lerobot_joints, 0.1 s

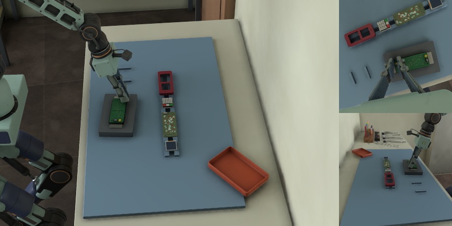R joints 12 5 15 126 -6 33 11, 460 8 69, 29 -2 -96, -7 -100 0, 12. Torso joints 259. Camera 611 -1369 1319, 0 72 -70, 100 -2 -2
{"j1.pos": 11.7, "j2.pos": 4.7, "j3.pos": 14.6, "j4.pos": 126.3, "j5.pos": -5.9, "j6.pos": 32.6, "j7.pos": 11.1, "grip.pos": 9, "t1.pos": 259.1}

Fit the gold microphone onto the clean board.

{"j1.pos": 11.7, "j2.pos": 4.5, "j3.pos": 14.6, "j4.pos": 126.3, "j5.pos": -5.8, "j6.pos": 32.8, "j7.pos": 11.1, "grip.pos": 9, "t1.pos": 259.2}
